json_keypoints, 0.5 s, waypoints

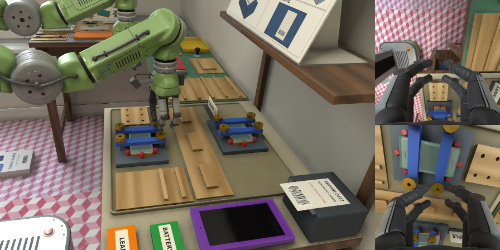R 577 -80 66, -1 0 -100, -19 98 0, 33, tips 18 -24 147, 18 25 147, -18 23 147, -18 -23 147. L 500 217 121, 0 0 -100, 100 -4 0, 21, tips 19 19 147, 18 -18 146, -18 -18 146, -18 18 146. Base. Camera 461 -825 512, 21 83 -52, 98 -21 5
{"right": {"points": [577.9, -80.0, 186.0, 581.7, -105.9, 66.0, 571.4, -54.1, 66.1], "thumb": [18.2, -24.4, 146.9], "index": [18.4, 24.5, 146.9], "middle": [-18.4, 23.2, 146.9], "ring": [-18.4, -22.8, 146.5]}, "left": {"points": [499.9, 217.3, 240.5, 520.8, 216.4, 120.6, 480.1, 218.0, 120.4], "thumb": [18.9, 18.8, 146.6], "index": [18.4, -17.9, 146.3], "middle": [-18.4, -18.3, 146.3], "ring": [-18.4, 18.1, 146.1]}, "base": [0.0, 0.0, 0.000]}

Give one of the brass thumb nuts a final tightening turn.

{"right": {"points": [562.8, -78.3, 208.6, 570.1, -101.4, 88.4, 554.8, -53.5, 88.8], "thumb": [18.3, -23.6, 146.8], "index": [18.4, 23.7, 147.0], "middle": [-18.4, 22.9, 146.9], "ring": [-18.4, -22.7, 146.6]}, "left": {"points": [500.0, 217.1, 240.5, 520.8, 216.3, 120.6, 480.2, 217.9, 120.4], "thumb": [18.9, 18.9, 146.6], "index": [18.4, -18.2, 146.4], "middle": [-18.4, -17.9, 146.4], "ring": [-18.4, 18.4, 146.1]}}
